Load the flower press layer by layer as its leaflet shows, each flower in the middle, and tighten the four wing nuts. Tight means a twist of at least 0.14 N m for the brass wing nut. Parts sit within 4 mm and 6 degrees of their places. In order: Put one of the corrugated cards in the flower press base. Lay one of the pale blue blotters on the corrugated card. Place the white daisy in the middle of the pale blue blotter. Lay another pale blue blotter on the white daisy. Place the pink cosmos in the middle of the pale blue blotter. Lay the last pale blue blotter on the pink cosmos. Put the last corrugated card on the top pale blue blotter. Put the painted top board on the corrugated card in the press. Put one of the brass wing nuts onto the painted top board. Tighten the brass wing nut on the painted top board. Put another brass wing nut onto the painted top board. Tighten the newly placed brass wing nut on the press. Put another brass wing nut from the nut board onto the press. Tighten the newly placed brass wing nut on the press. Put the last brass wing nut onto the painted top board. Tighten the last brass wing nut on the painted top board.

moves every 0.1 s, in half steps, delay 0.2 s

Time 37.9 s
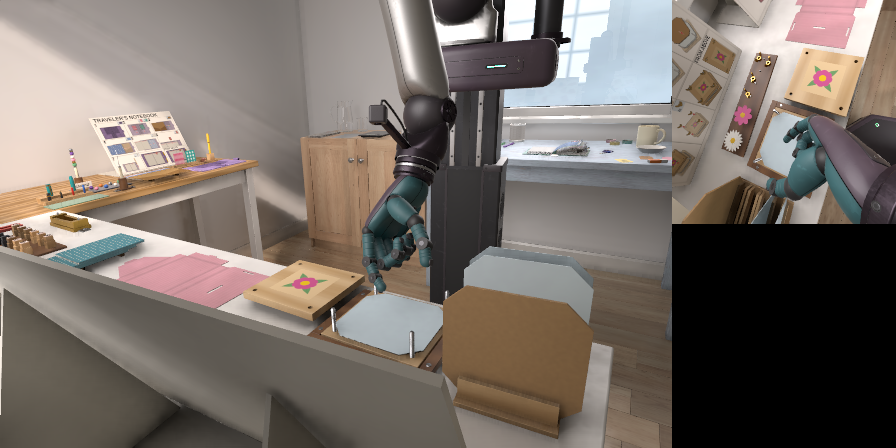C518 R515558373515565425424556532041t515508624i515585626m507544574r490540566l479539560e515425408

R468500421530408556500
R470502422530408556500
R470506422531408554500
R473510422532408553500
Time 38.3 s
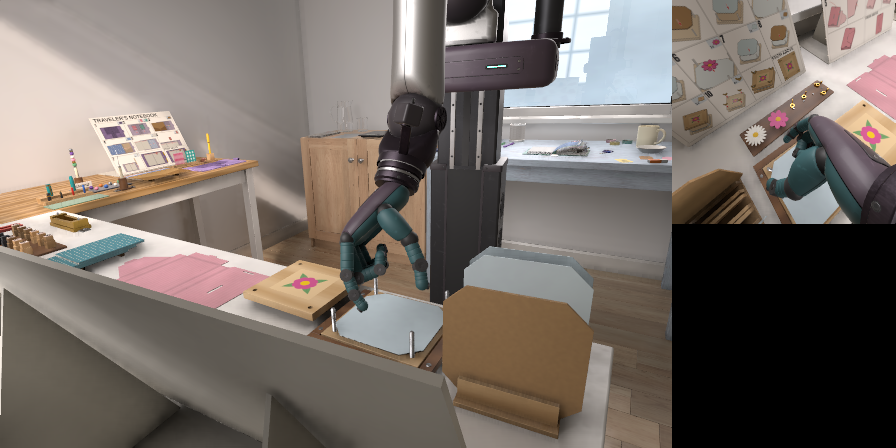C518 R509559359526584453403522485041t515508624i515585626m507544574r490540566l479539560e533425398

R473514425533408551500
R475518426533408548500
R479520438529420543500
R483516453523438534500
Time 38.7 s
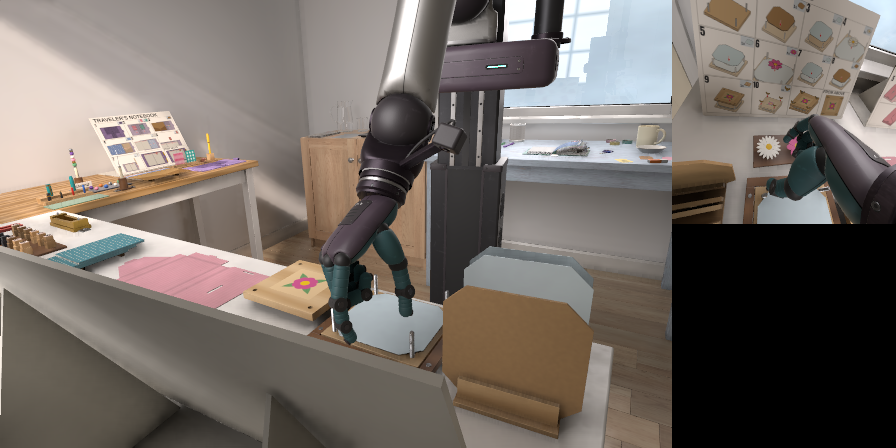C518 R505561349518596479417504444041t515508624i515585626m507544574r490540566l479539560e539428395

R489512473515460522500
R496504488507478512500
hold
hold
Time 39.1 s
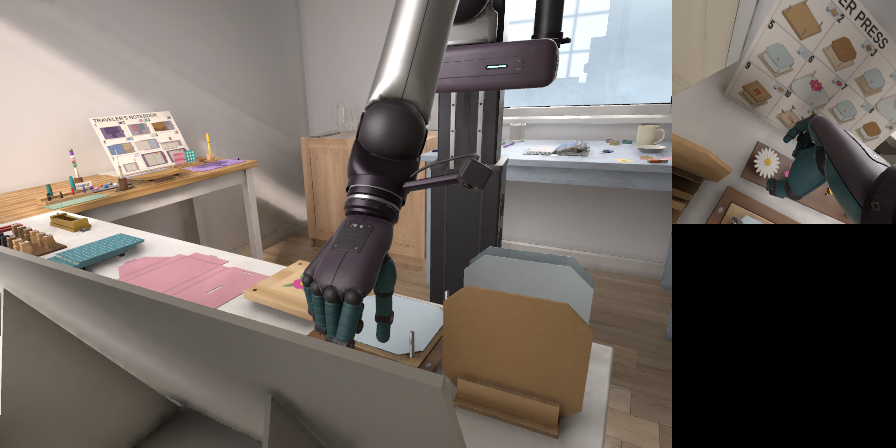C518 R501565340501600500447500415041t515508624i515585626m507544574r490540566l479539560e540434392

hold
R499500502
hold
hold
hold
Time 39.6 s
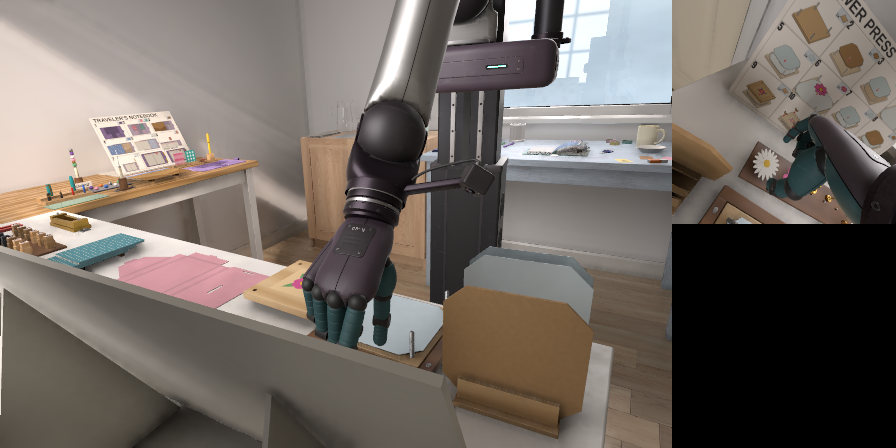C518 R501565340500600500449500414041t515508624i515585626m507544574r490540566l479539560e540434392

hold
R501508503
R501520503
R502538504500502500500
R503548502
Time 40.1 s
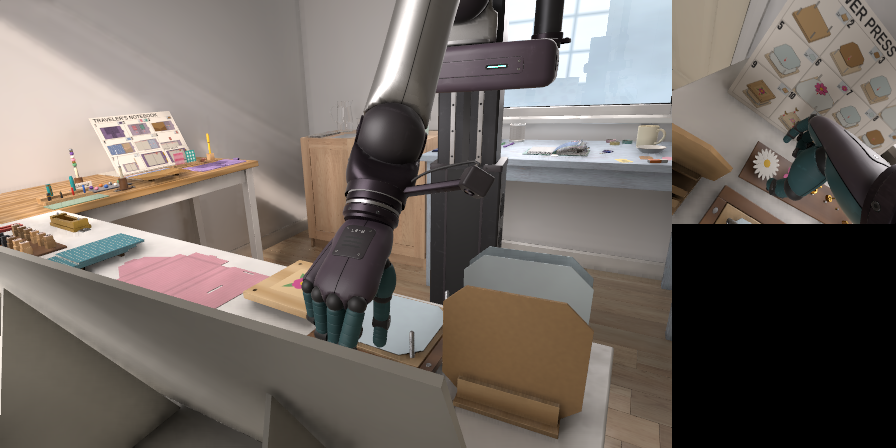C518 R501566340500600500448500414041t515508624i515585626m507544574r490540566l479539560e540435392

R502548504
R501540503
R499526502
R499516502
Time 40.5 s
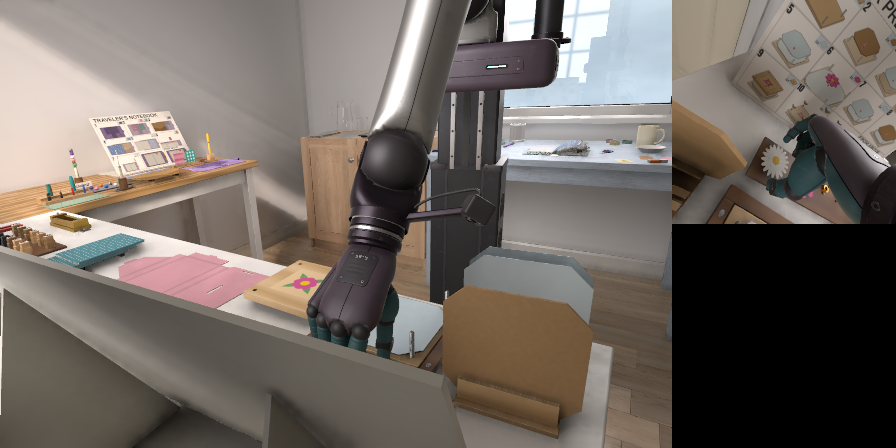C518 R501573340500600500448500415041t515508624i515585626m507544574r490540566l479539560e541441390

R499508502
hold
hold
hold
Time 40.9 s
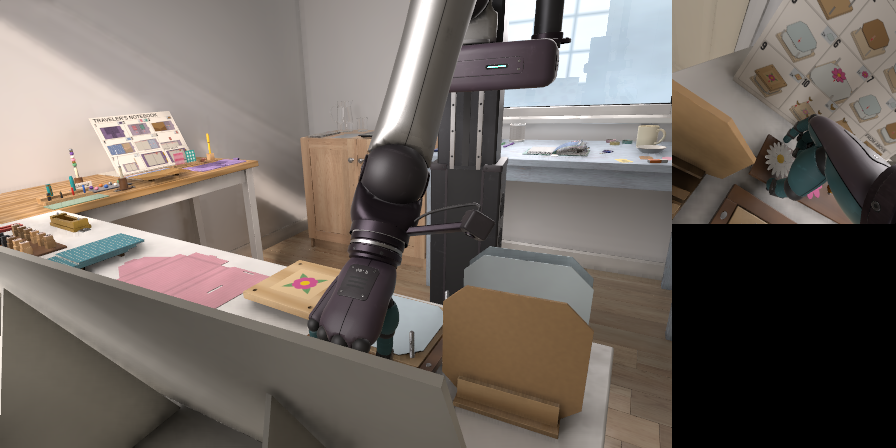C518 R501576340500600500448500415041t515508624i515585626m507544574r490540566l479539560e541445390

Rt500508500i500495500
Rt500512500i500489500
Rt500502500i500496500
Rt501502500i501499500m500500499r500500499l500500499
Rm500500498r500501498l500500498
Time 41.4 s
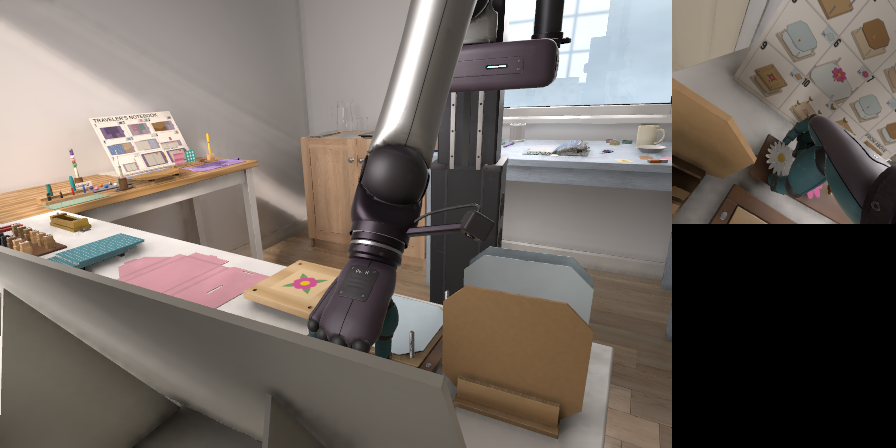C518 R501576340500600500448500415032t515515624i514580626m507544574r490540566l479539560e541445390

R499494502t500504500i500498500m500500497r500500497l500500498
R501486503r500501498l500500498
R500472507
R503458517500502500500i500497500e508462506
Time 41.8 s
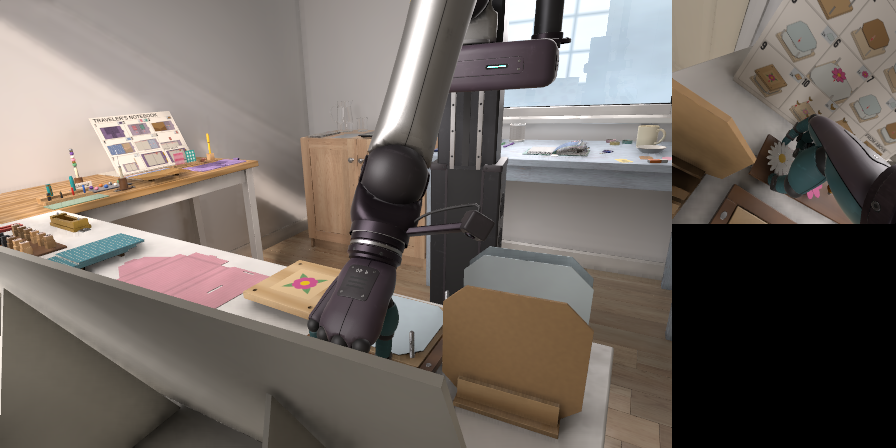C518 R501576340500600500448500415032t515515625i515580626m507544571r490540564l479539558e541445390

R508448532t500503500r499500499e516448508
R513444549500504500500e519442510
R520452568e524444511
R521464581501504498500e525454509
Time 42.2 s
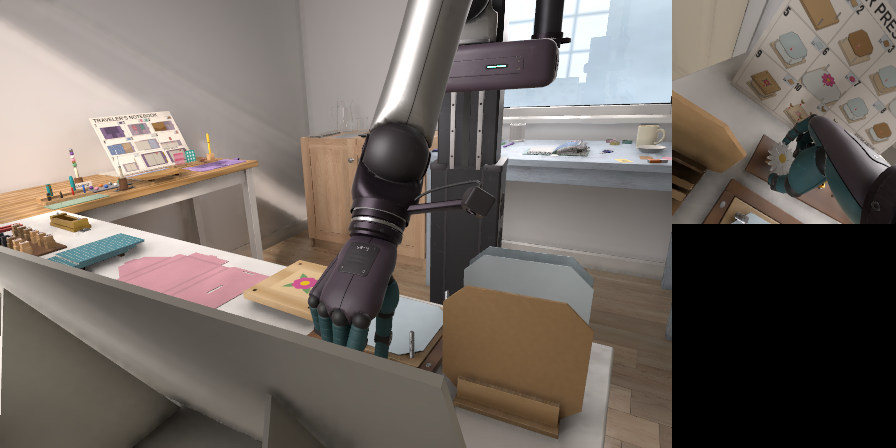C518 R502569343500600500447500415031t515515625i515580626m507544571r490541563l479539557e543439390

R524480590501504498500e527470506
R526494594501504498500e525482502
R527506597500506500500e523498498
R525516596e519512493
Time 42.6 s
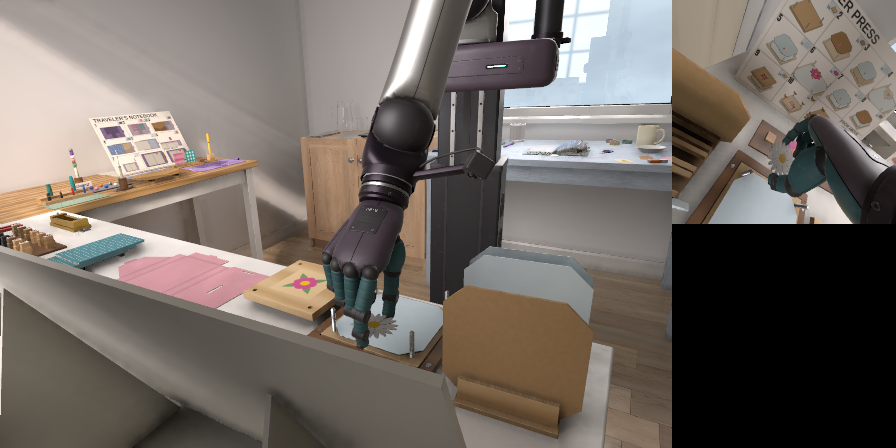C518 R506564355500600500445500416031t515515625i515580626m507544571r490541562l478539557e547431392

R524530588500504500500
R521538576500504500500
R516538556
R511532538
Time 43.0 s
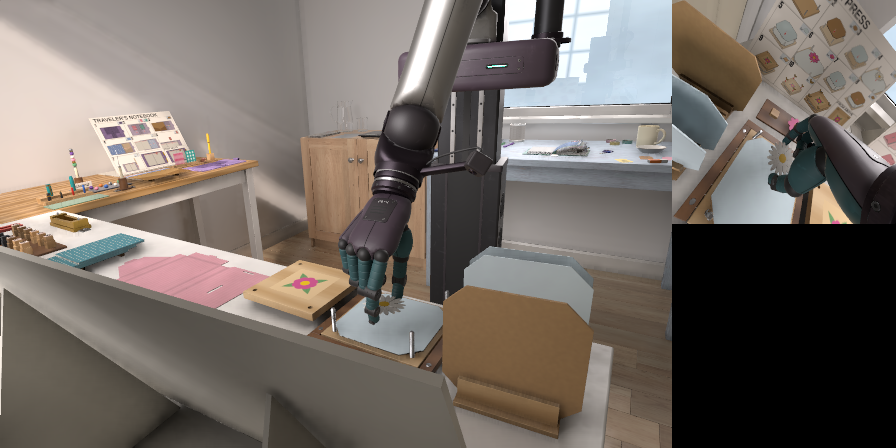C518 R511567370500600500443500418031t515515625i515580626m507544571r490541562l478539557e551431391

R505520522500502500500
hold
hold
hold
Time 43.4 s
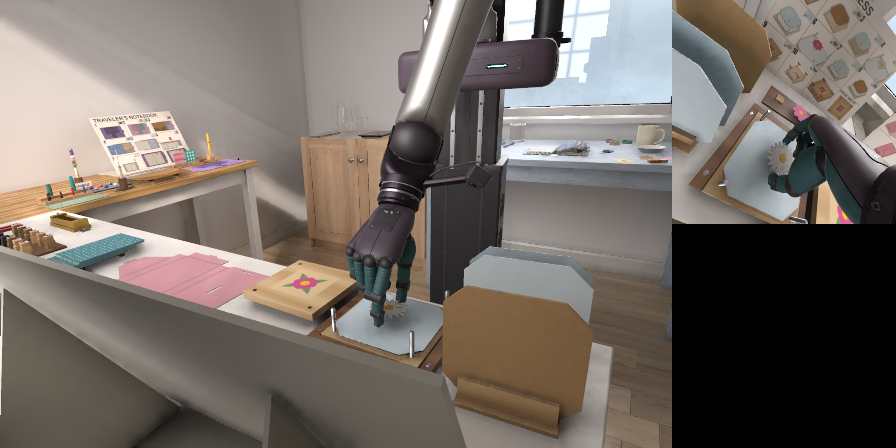C518 R512572376500600500442500419031t515515625i515580626m507544571r490541562l478539557e552438389

R499500502
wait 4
R502502501
R503504502
R504508501
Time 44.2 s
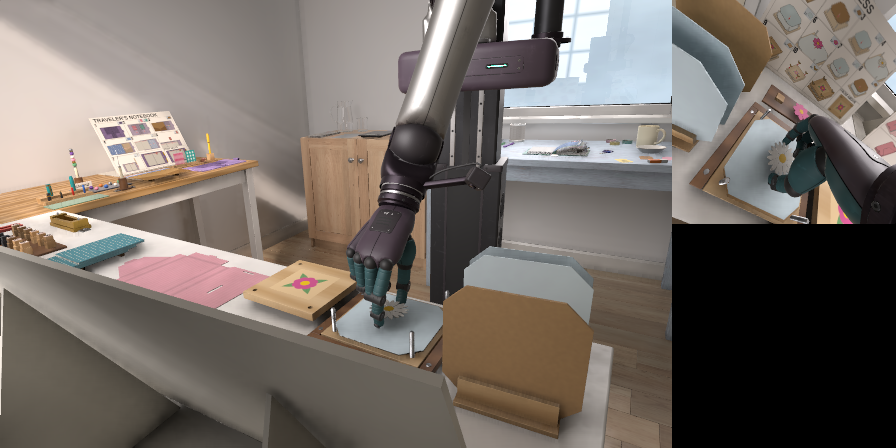C518 R512572376500600500442500419031t515515625i515580626m507544571r490541562l478539557e552438389

R504508501t500502500
Rt500501500i500499500
R502502501t500499500i500501500
Rt500497500i500504500
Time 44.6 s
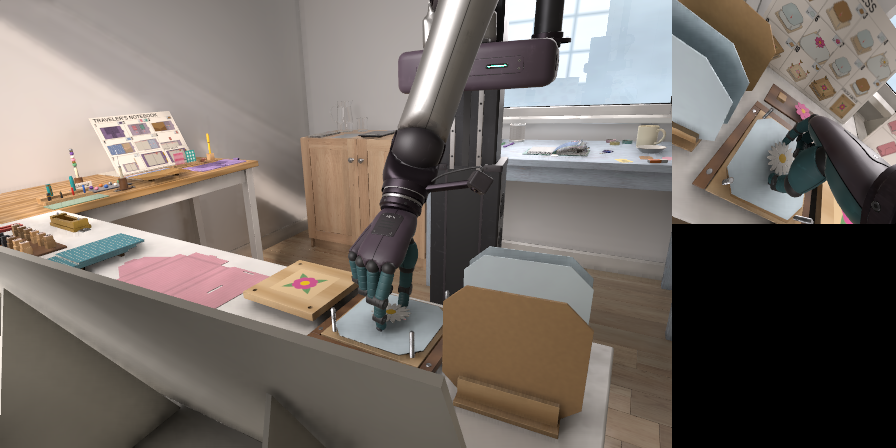C518 R513574376500600500441500419032t515515625i515580626m507544571r490541562l478539557e552439389

Rt500495500i500505500
Rt500495500
Ri500501500m500500502r500500502l500500501
Rl500500502
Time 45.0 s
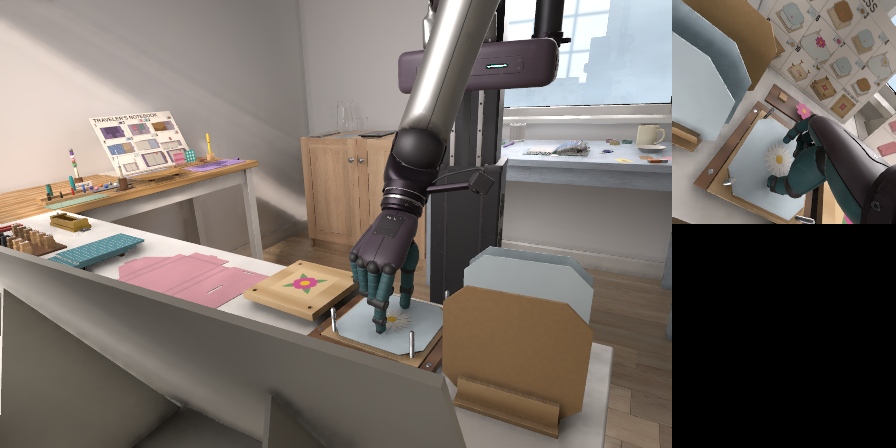C518 R513574376500600500442500419038t515511625i515584626m507544571r490541562l478539557e553440388

Rm500500503r500500502
Rr500500502
Rl501500501
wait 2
R501488503
R502474501
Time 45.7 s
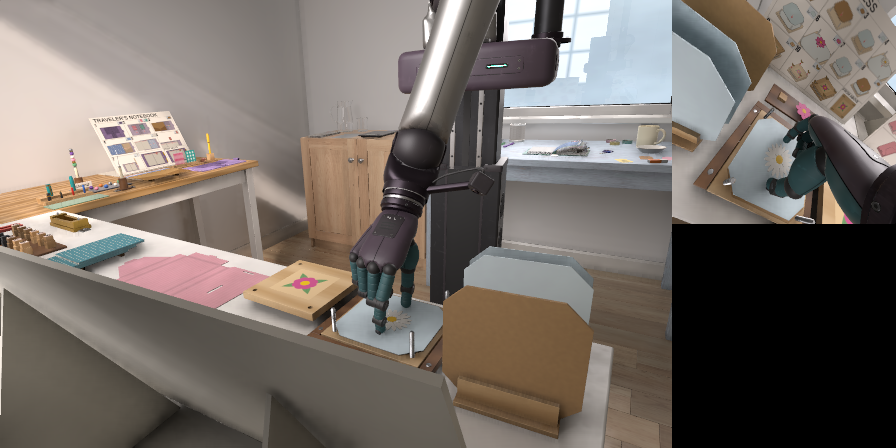C518 R513574376500600500442500419040t515509625i515585626m507544574r490541566l479539559e553440388

R509456494
R516444487
R522446481
R524456478
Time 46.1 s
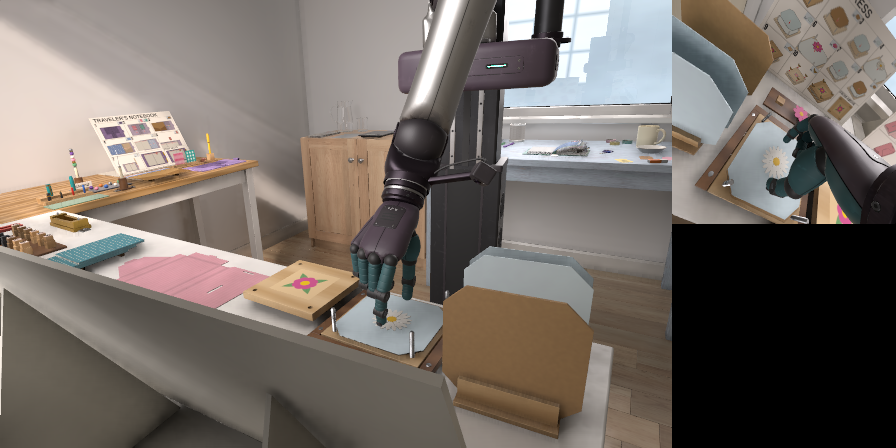C518 R515568375500600500441500419040t515509625i515585626m507544574r490541566l479539559e554434390

R517474485
hold
hold
hold
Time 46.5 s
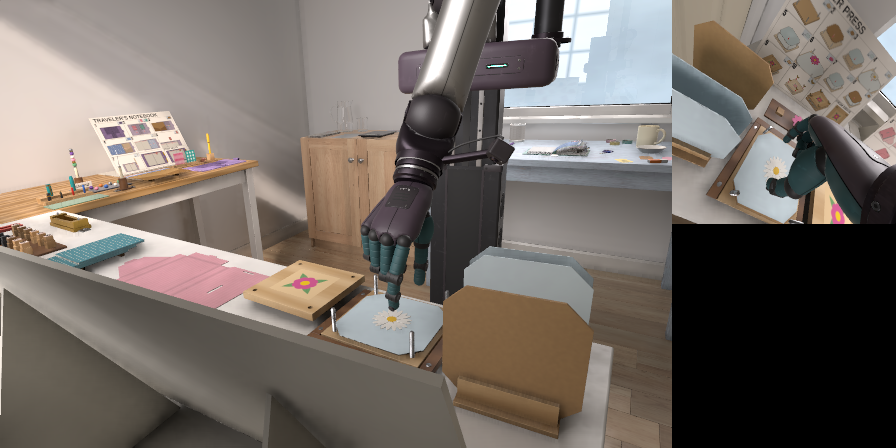C518 R518563372500600500442500419040t515509625i515585626m507544574r490541566l479539559e557428391

hold
R501490503t500510500i500490500
R502478501
R507456497498498499500t500510500i500489500
R513438494498496499500t500510500i501486500
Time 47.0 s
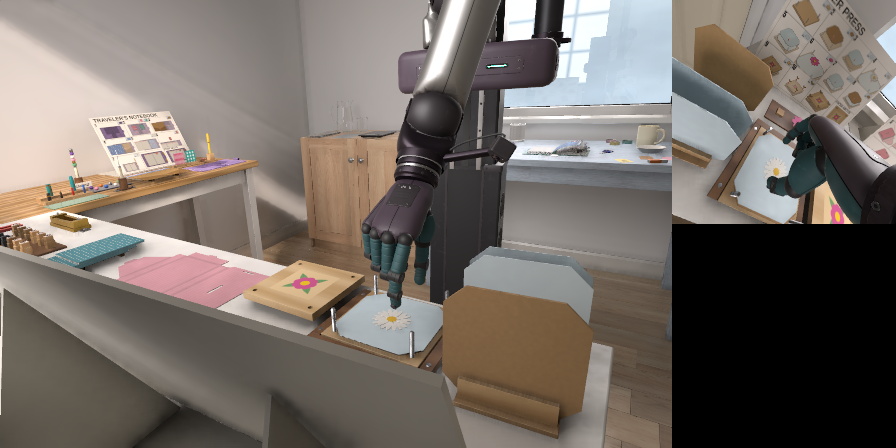C518 R518562372500600500442500419033t515514625i515579626m507544574r490541566l479539559e558428392

R522428488500496500500t500510500i501486500
R533426483500496500500t500511499e538432537
R545430475500496500500t500506499i500497499
R553436470500496500500t501505499i501492498m500500499
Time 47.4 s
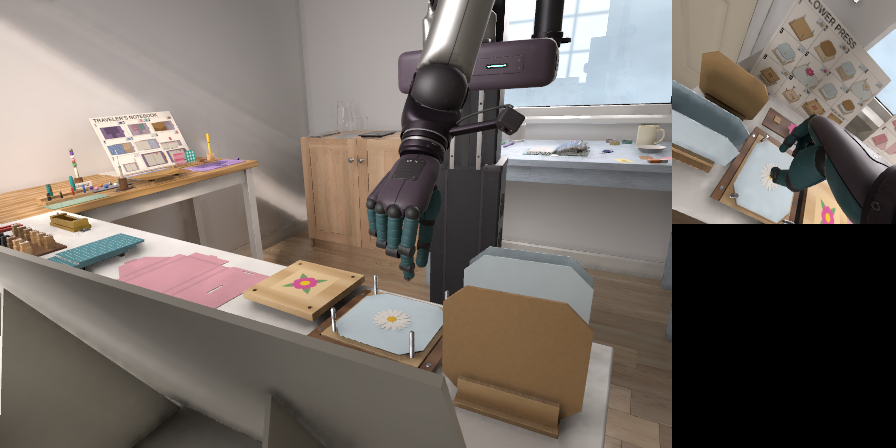C518 R520553370500600500443500418012t515526625i515563626m507544574r490541566l479539559e559419395

R559446465500496500500t500502500i500497500m499500500
R563456463500496500500t500503500
R567466460500496500500t500503501m500500501
R570474460500496500500t500505499i501495498m501500500
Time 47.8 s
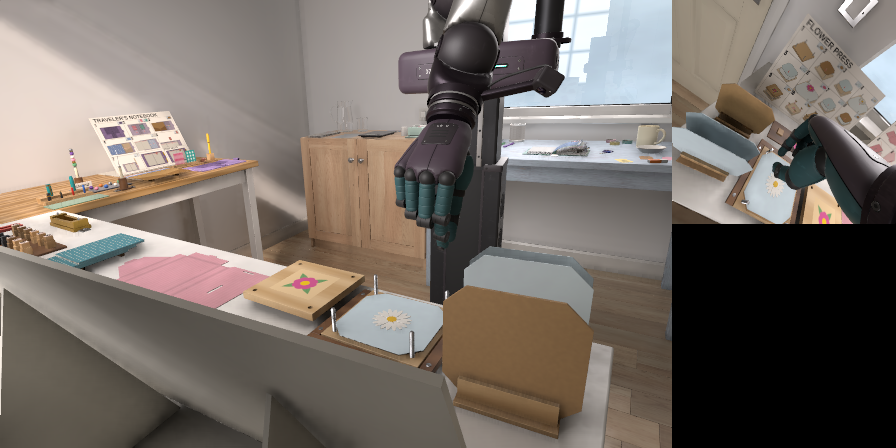C518 R529543365500600500445500417003t515532624i516558625m506544574r490541566l479539559e568409401

R571484458500496500500t500502500i500501500
R568492459500496500500i500502500
R553500468m499500500
R538504479t500499500
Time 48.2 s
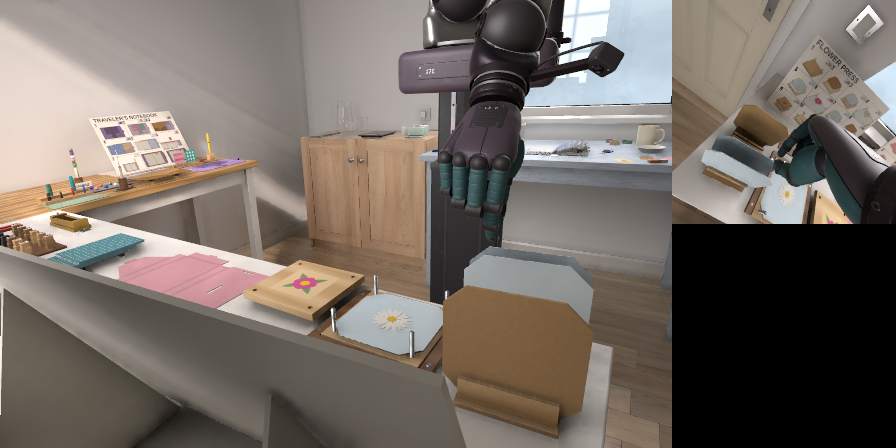C518 R540539357500600500447500415000t515536624i516557625m507544574r490541566l479539559e579407405

R518504490498498499500
hold
R502500501
R501500503500500500500
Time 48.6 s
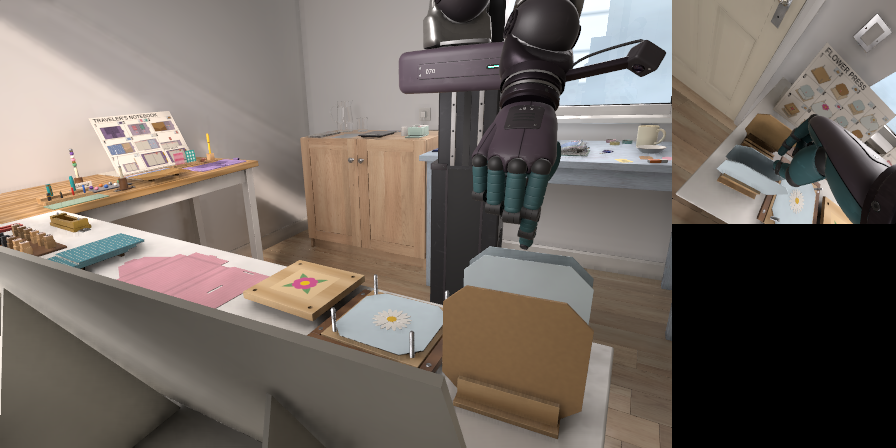C518 R547539353500600500448500415001t515535624i516559625m506544574r490541566l479539559e585409406

hold
hold
hold
hold
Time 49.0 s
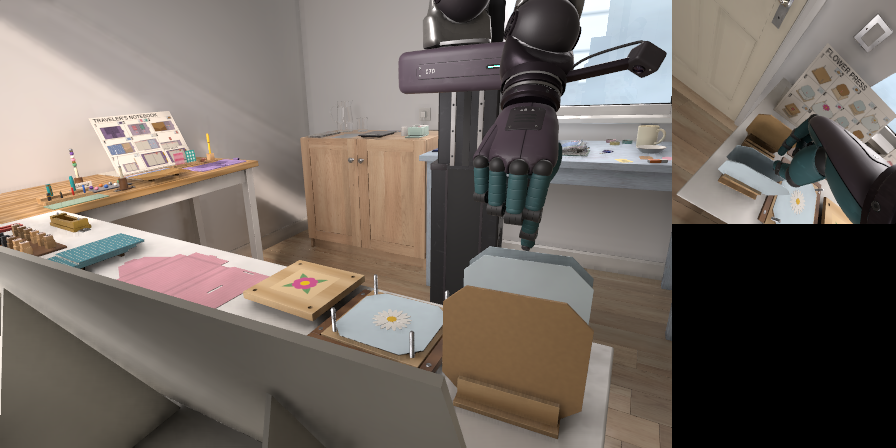C518 R547540353500600500448500415001t515535624i516559625m506544574r490541566l479539559e585409406

hold
R499508502
R497518501
R497534501
R497542501
R499540502
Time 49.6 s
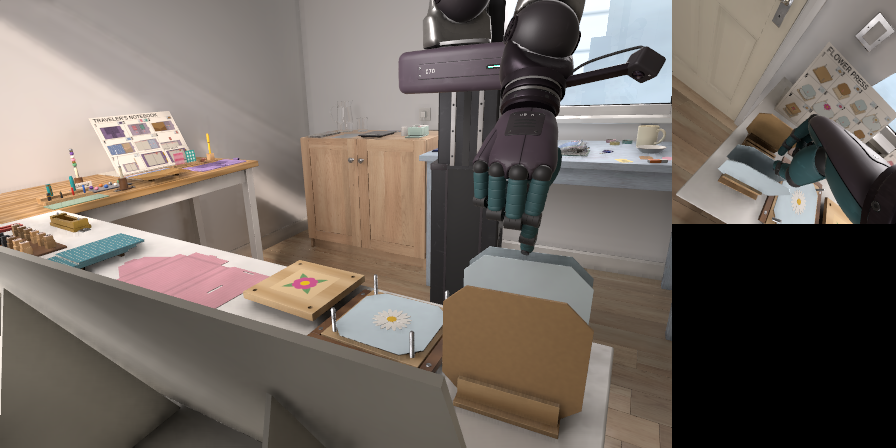C518 R547541353500600500448500415001t515535624i516559625m506544574r490541566l479539559e585410405

R499530502
hold
hold
hold
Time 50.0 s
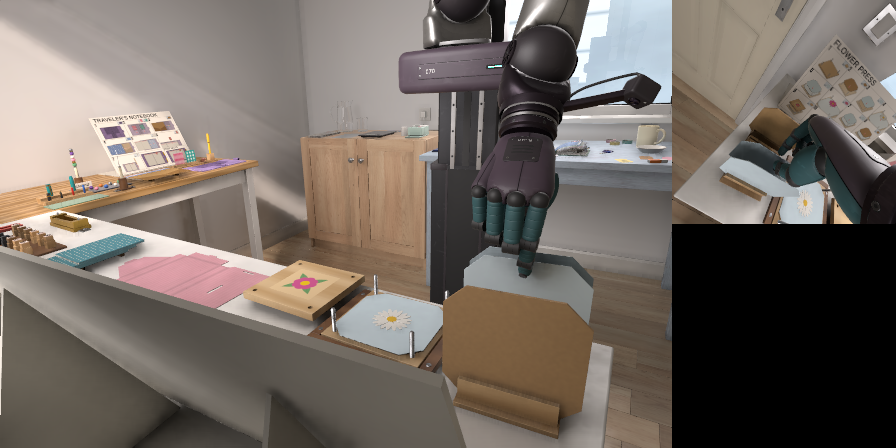C518 R546548353500600500448500415001t515535624i516559625m506544574r490541566l479539559e585416401

hold
Rt500504500i500497500
hold
Rt500504500i500496500
Rt500504500i500496500
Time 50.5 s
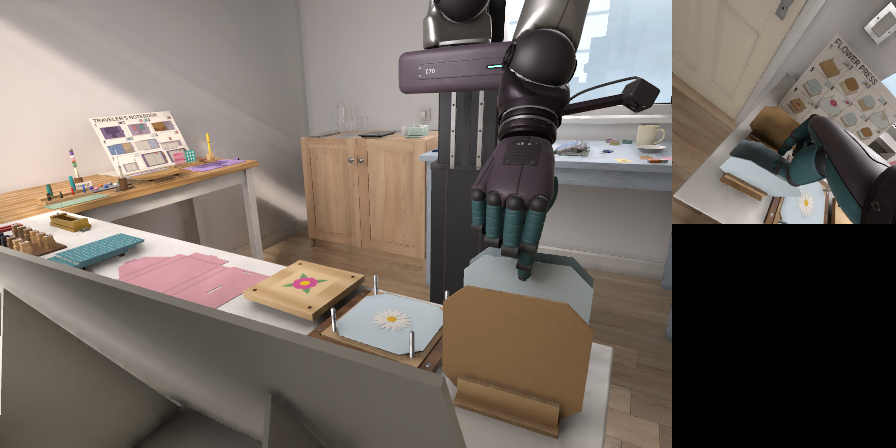C518 R546548353500600500448500415000t515537624i516557625m506544574r490541566l479539559e585416401

Rt500504500i501496500
Rt499500500
R499492502t500504498i500497498m500500499r500500499
R499480502t501507497i501495497m501500497r500500497l500500497
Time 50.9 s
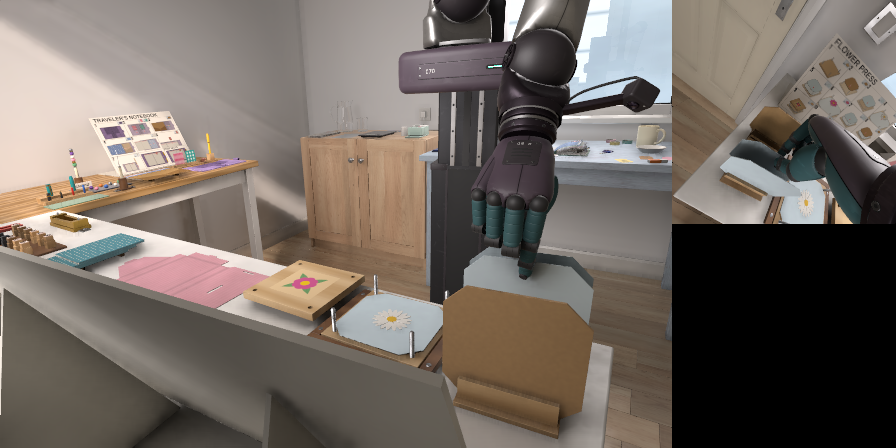C518 R546548353500600500448500415000t515539625i517553626m506544574r490541566l479539559e585416401

R498452503
R498416503i501495498m500500497r500500497
R498382503499502497500m500500497r500500497l501501498
R499360504498506496500m500500497l501501498
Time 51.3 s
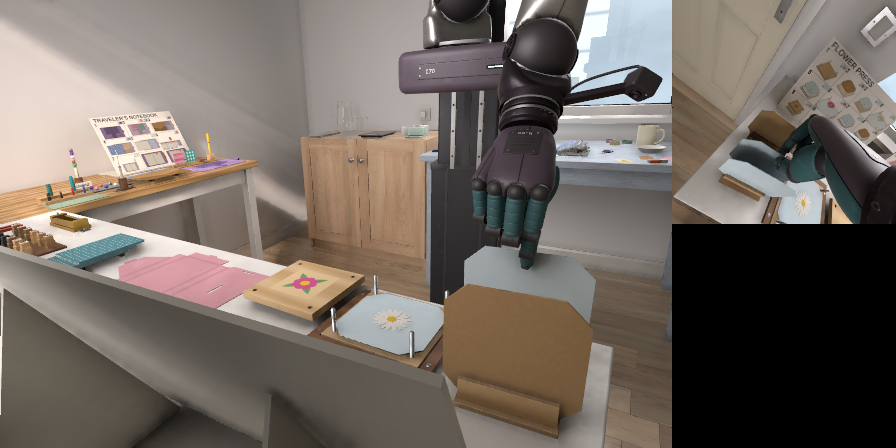C518 R546542353500600500448500415000t515541624i517553624m507544571r490541563l478539557e585411404

R496358507493518488500i501494499m500500497r500500497l501501498
R493368510485536478500m500500497l500500498
R487388516478556464500
R483410522473572454500m500501497r500501498l500501498
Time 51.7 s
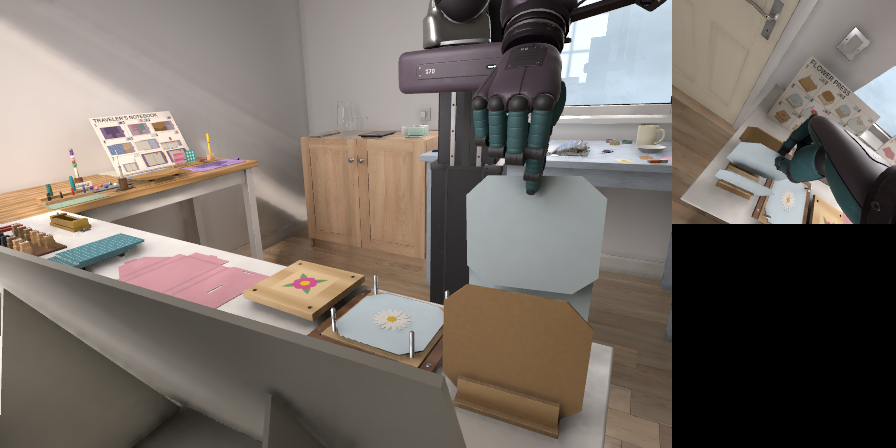C518 R546522353504600497443500418000t515541624i517553625m506544567r490541560l479541554e584398415

R475430531469584446500
R467448543469588441500
R460468553470590440500
R455490561472588441500
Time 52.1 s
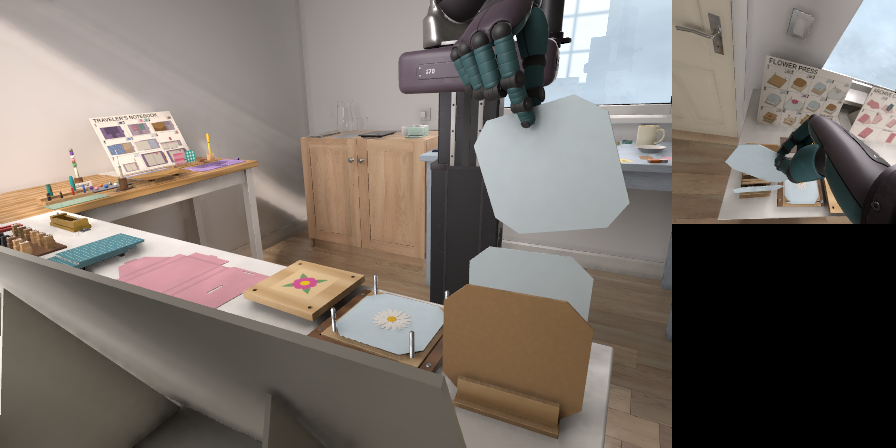C518 R544507356524594475416507447000t515541624i517552625m506545564r490541558l478541552e581386428

R455512564475588440500
R455528564478588440500
R458540561480588439500e388500495
R460550560480590439500e385512489
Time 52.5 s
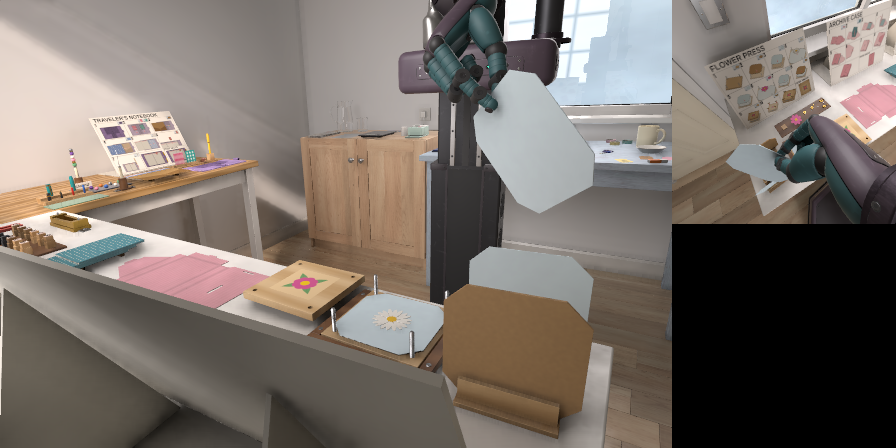C518 R538505364533577445406534491000t515541624i517552625m506545564r490541558l478541552e569381434

R464558558483592438500
R468560556483594438500
R471564551485594440500
R474566547486596441500
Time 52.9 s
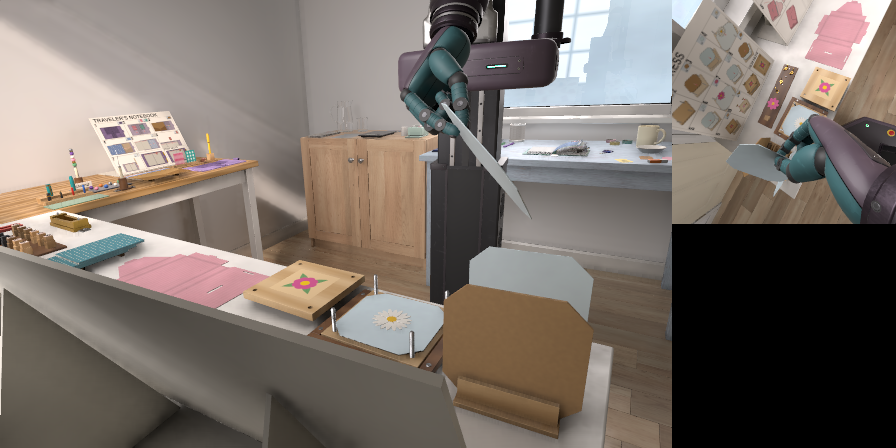C518 R531513372522559423429564530000t515541624i517552625m506545564r490541558l478541552e550382433

R476568544489596445500
R479570539490596446500
R481572536491594451500
R483576532492592454500
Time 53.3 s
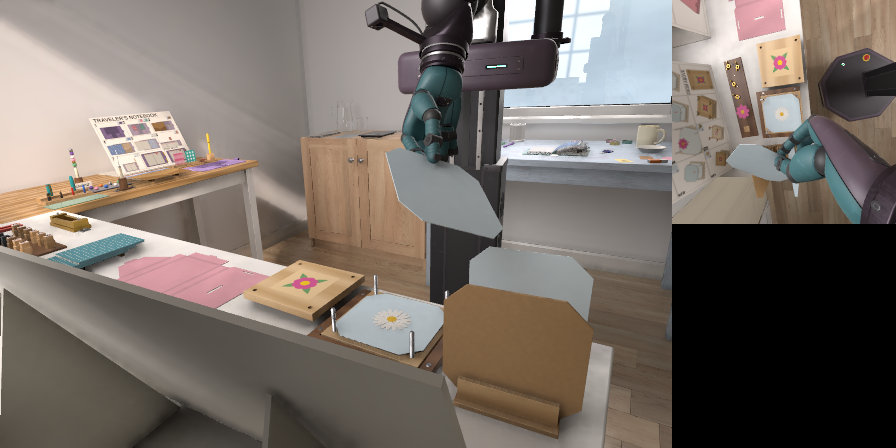C518 R526524379493550413477584550000t515541624i517552625m506545564r490541558l478541552e530389431

R486584529495584463500e403594479
R486594524499568476500e422604463
R488594521505546489500e450600452
R492582516507526500500
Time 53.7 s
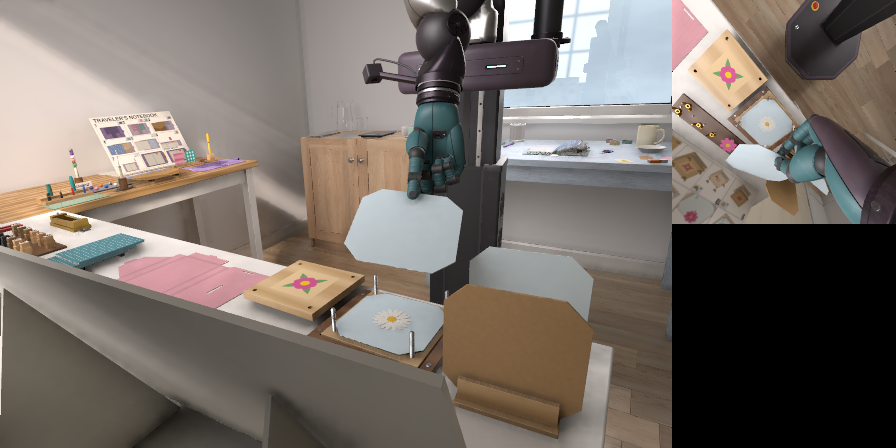C518 R522537385463551423524586545000t515541624i517552625m506545564r490541558l478541552e512403429

R497556512507510504500
R500530507
Rt502505499r500501500
R499502504502500501500
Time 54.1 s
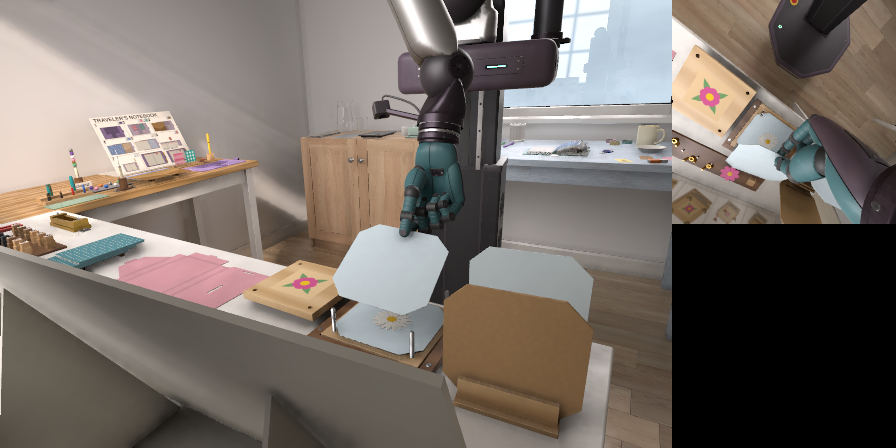C518 R520550387452554431532584544000t515541624i517552625m506545564r490541558l478541552e505417421

hold
hold
hold
hold
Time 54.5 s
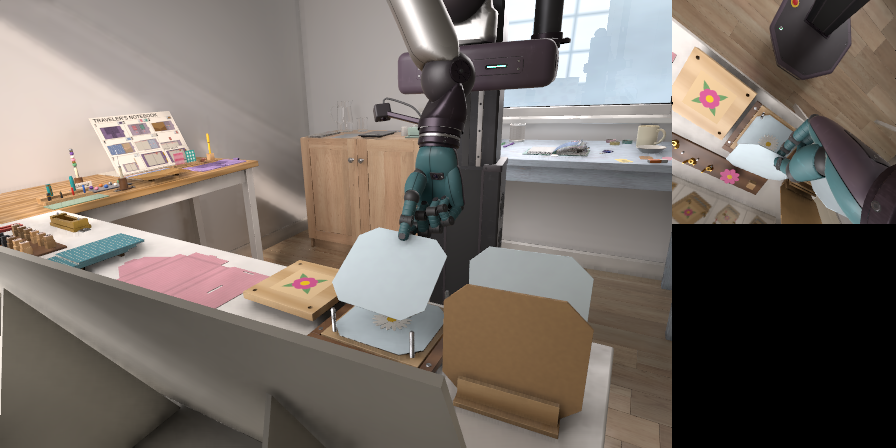C518 R520551387451555432532584544000t516540624i517552625m506545564r490542558l478541552e505419420

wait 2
R502514501496504495500
R503530502492508490500
R502544501492512487500
R501550498492510487500
R499548497
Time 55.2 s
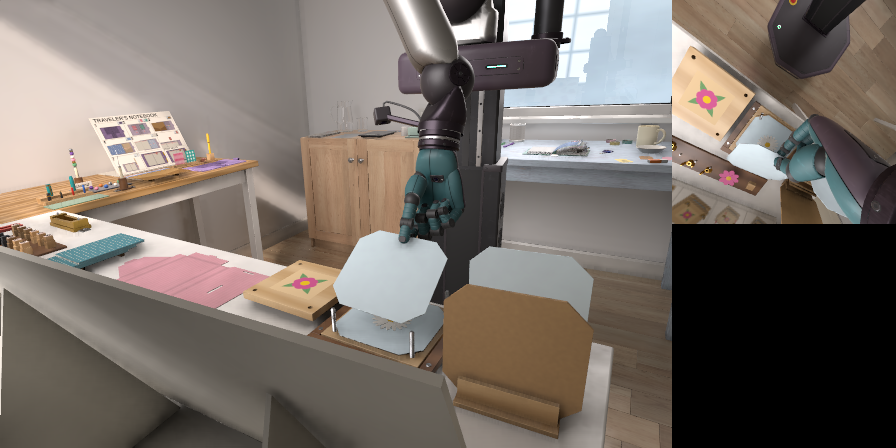C518 R520553387451555432534584543000t516540624i517552625m506545564r490542558l478541552e503421421

R499546497
R502542504498502499500
R506542509
R508542513
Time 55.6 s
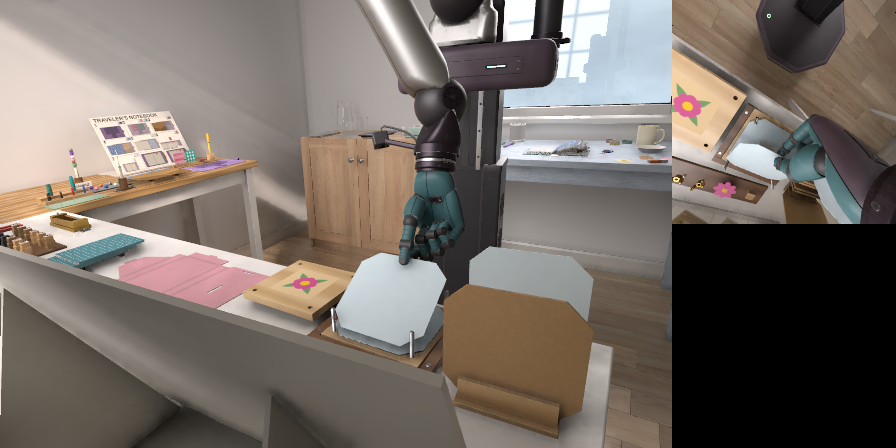C518 R520561387451555432541583538000t516540624i517552625m506545564r490542558l478541552e496432422

R508540513e494550491
R505534511
R506526509
R503516507
